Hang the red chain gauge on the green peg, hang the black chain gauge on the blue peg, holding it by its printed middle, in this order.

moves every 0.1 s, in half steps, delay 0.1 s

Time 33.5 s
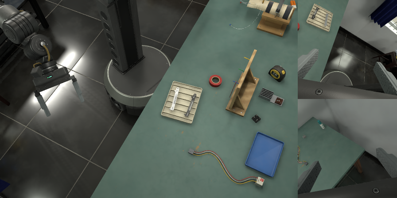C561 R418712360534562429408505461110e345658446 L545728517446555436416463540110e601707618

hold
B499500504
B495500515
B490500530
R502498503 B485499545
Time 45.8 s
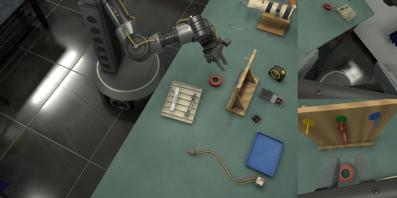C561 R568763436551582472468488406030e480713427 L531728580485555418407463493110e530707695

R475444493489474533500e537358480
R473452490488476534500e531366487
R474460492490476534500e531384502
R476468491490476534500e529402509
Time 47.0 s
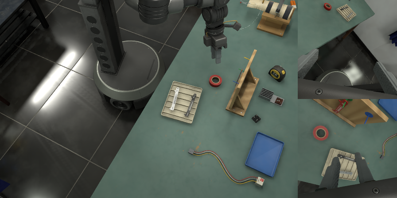C561 R555747431511594468530466411030e495668432 L531728580485555418407463493110e530707695

R477522492488474531500e533482535
R476526491490476530500e534486537
R478532491490476530500e537494540
R477540492490476530500e537504540
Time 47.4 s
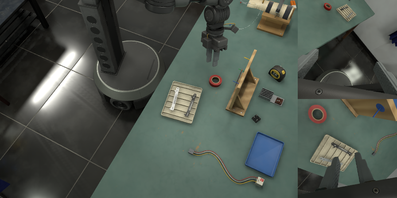C561 R551751430498592461551468421030e501664439 L531728580485555418407463493110e530707695

R477548492490474530500e539510543
R476556491490474530500e539522543
R477560489488474531500e539538543
R478566491488474531500e536550543
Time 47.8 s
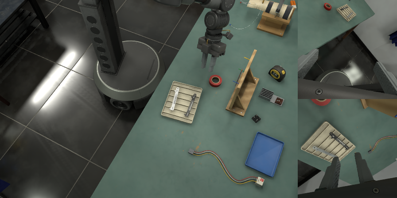C561 R547760428487587453570474433030e508666447 L531728580485555418407463492110e530707695

R478572491490474530500e534566540
R478580491490474530500e530578537
R477584489490474530500
R478590491489476528500
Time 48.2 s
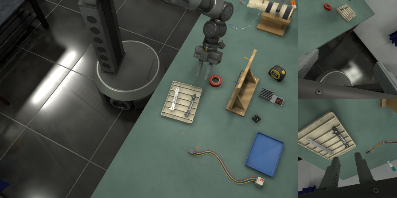C561 R543773426479580444584486447030e514677454 L532727580485555418407463493110e530706695

R484578492491480524500
R488562494493484518500
R492542496495488514500e497554520
R494520499e498536507
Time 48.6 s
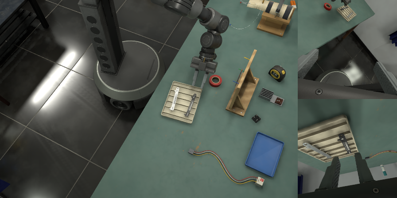C561 R539789424474572436592498460030e518694463 L532728580485555418407463492110e530707695

R496510501
hold
hold
hold
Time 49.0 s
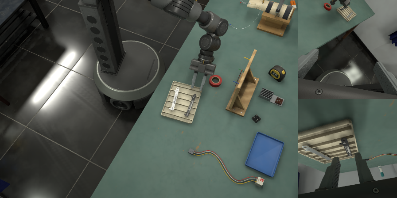C561 R539792424474571434593500463030e517698464 L531728580485555418407463492110e530707695

R493502488500500500492
R485508473
R476516453498502501500e481520471
R473522443e474526465
R472524439e473530463
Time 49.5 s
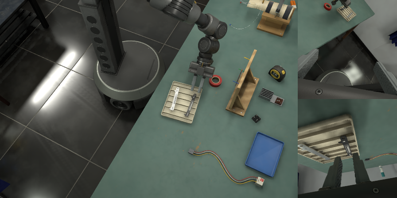C561 R537793420473571434593500463022e516700461 L531728580485555418407463493110e530707695

R477522448497500500500e472526469
R482522466e479528481
R490520480
R497520492
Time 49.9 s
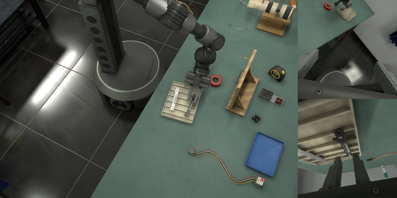C561 R532798410473570434592500462022e511705455 L531727580485555418407463492110e530707695

R499520496
R500522500
R500520500
R498512501
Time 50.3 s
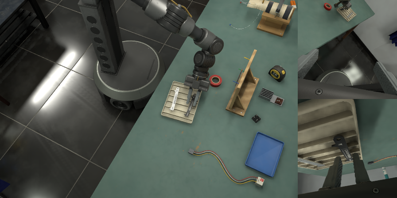C561 R532802408473569433592500462022e510709457 L531728580485555418407463492110e530707695

hold
hold
hold
R500500500500500500478
hold
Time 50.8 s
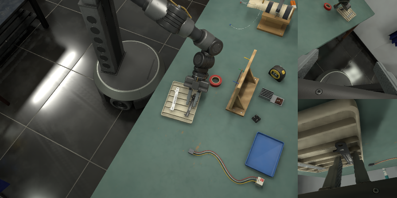C561 R532803409473569433593500462022e510711457 L531728580485555418407463493110e530707695

hold
hold
R500498500
R499488498
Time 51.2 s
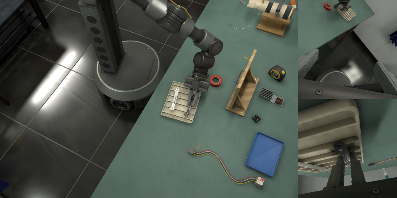C561 R532803409473569433593500462013e510711457 L531728580485555418407463493110e530707695

R499476498
R499464498
R498454501e494462472
R498442501
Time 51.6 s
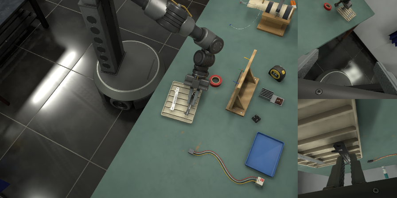C561 R531798408473569433593500462013e510707455 L531728580485555418407463493110e530707695

R500436500
R500444500
R500460500
R500478500
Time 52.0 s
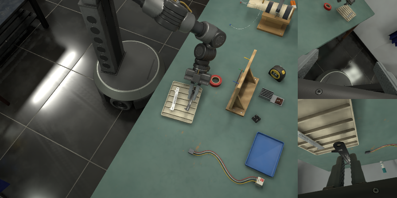C561 R531787409473569433593500462013e509697449 L531728580485555418407463493110e530707695

hold
hold
hold
R501492502502504496500
R507482502505508489500
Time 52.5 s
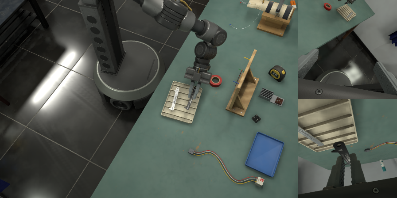C561 R531786408473569433593500462013e509696448 L531728580485555418407463492110e530707695

R514470505507514482500
R518462507508520477500e488454477
R520462507509524471500e488446477
R522464509511526467500
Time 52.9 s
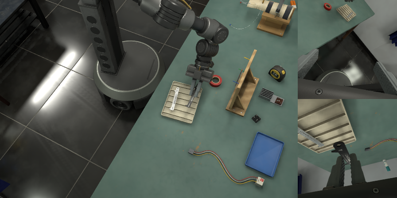C561 R533781409475574438589493454013e507690445 L531728580485555418407463493110e530707695

R522466509511526467500
R522466509512526469500
R520470507512524469500
R522474509511526467500
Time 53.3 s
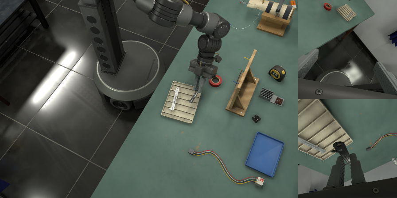C561 R538774411481583448577479439013e503682439 L531728580485555418407463493110e530707695

R524476509511526467500
R526476508511526467500
R525480507512524469500
R525482507511526467500
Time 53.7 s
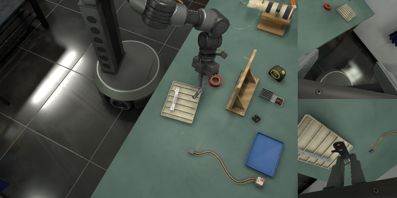C561 R543769413493590458557469424013e495677432 L531728580485555418407463493110e530707695

R523486508511526467500
R524488509512526466500
R523492508512526466500
R525494507511526467500
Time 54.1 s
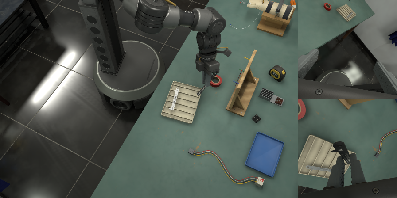C561 R547767414505593464538465415013e491676428 L531728580485555418407463493110e530707695

R525498507511524467500
R526500508512524469500
R525502507511526467500
R525502507511526467500
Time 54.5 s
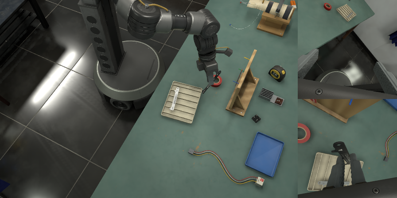C561 R552766416519593469516466407013e484678423 L531728580485555418407463493110e530707695

R524508505511526467500
R524508505511524467500
R525514507511524467500
R526514505511526467500
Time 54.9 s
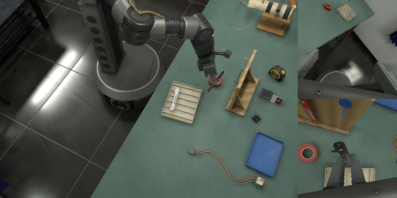C561 R557767417535589472490474404013e478683419 L531728580485555418407463493110e530707695

R525520507511526467500
R524520505511526467500
R522524503511524467500
R525526504511524467500
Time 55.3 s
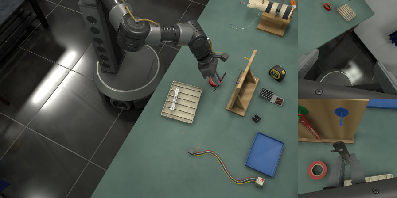C561 R561771418547583471471483406013e475687418 L531728580485555418407463492110e530707695

R522524503510524470500
R520518500508520474500
R522514496506512481500
R524514492503506490500
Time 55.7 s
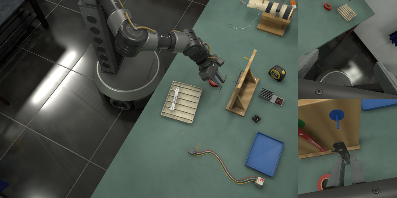C561 R566775419558575469455497411013e473694418 L531728580485555418407463492110e530707695

R527510490
R526508488
R518504491
R508502494499500498500
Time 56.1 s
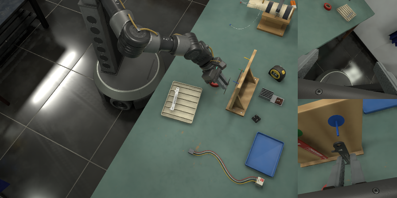C561 R571777417560574468453500412013e475697419 L531728580485555418407463492110e530707695

hold
hold
hold
R504500499
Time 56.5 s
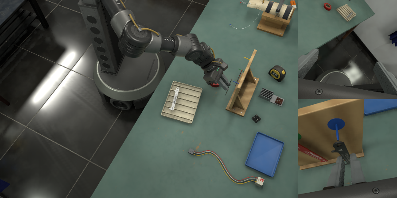C561 R572778416560573468453500412013e476697420 L531728580485555418407463493110e530707695

R508500497
R511500495
R510500493
R512502493
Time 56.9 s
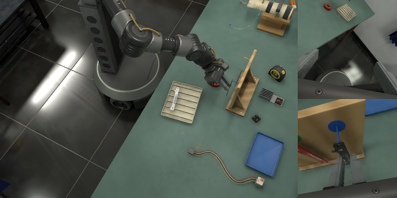C561 R573778416560573468453500412013e477697420 L531728580485555418407463492110e530707695

R516502491
R516504491
R512504493
hold
